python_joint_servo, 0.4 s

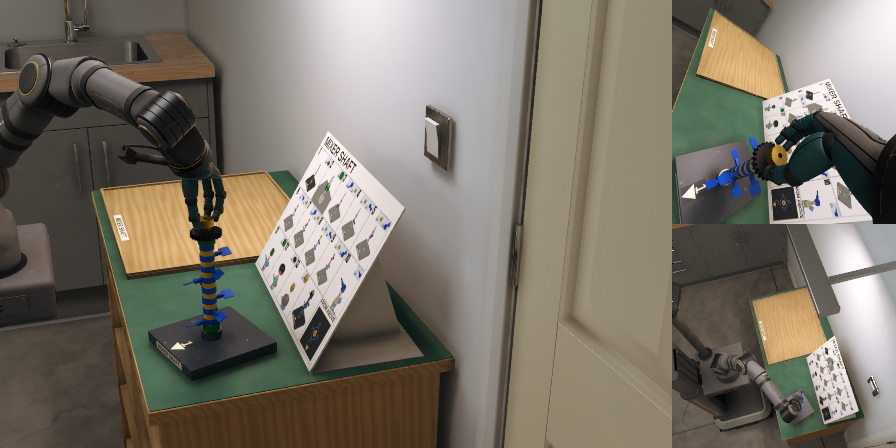R joints 29 40 -43 64 60 101 -113, 410 -303 230, 0 0 -100, 66 75 0, 31, tips 12 17 105, 20 61 106, 6 61 105. Torso joints 505. Base. Camera 177 -1611 760, 30 87 -38, 95 -32 0
arm.servo_j([0.500, 0.695, -0.754, 1.109, 1.043, 1.765, -1.973])
arm.gripper.move(0.031)
arm.move_thumb(0.012, 0.017, 0.105)
arm.move_index(0.020, 0.061, 0.106)
arm.move_middle(0.006, 0.061, 0.105)
torso.move(0.505)
base.move(0.000, 0.000, 0.000)

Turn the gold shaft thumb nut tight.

arm.servo_j([0.491, 0.686, -0.760, 1.128, 1.046, 1.745, -1.955])
arm.gripper.move(0.020)
arm.move_thumb(0.012, 0.023, 0.105)
arm.move_index(0.020, 0.055, 0.106)
arm.move_middle(0.005, 0.056, 0.105)
